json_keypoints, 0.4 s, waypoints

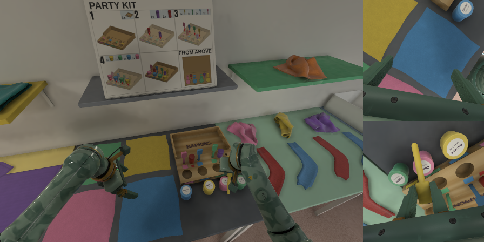R 380 -286 127, 23 -12 -97, 36 93 -3, 25. L 407 123 170, 11 -32 -94, -94 -35 1, 110. Base. Head -12 42. Camera 116 -17 709, 73 -16 -67, -21 -98 0
{"right": {"points": [353.2, -271.5, 243.0, 372.3, -307.1, 127.8, 388.4, -265.2, 126.3]}, "left": {"points": [393.3, 161.6, 283.4, 345.7, 100.8, 170.9, 467.7, 145.7, 170.1]}, "base": [0.0, 0.0, 0.000], "head": [-0.211, 0.733]}

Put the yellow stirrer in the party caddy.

{"right": {"points": [353.9, -286.2, 250.0, 399.7, -326.3, 145.2, 414.2, -295.7, 145.3]}, "left": {"points": [393.3, 161.5, 283.5, 345.7, 100.8, 171.0, 467.7, 145.6, 170.2]}, "base": [-0.1, 0.0, 0.000]}
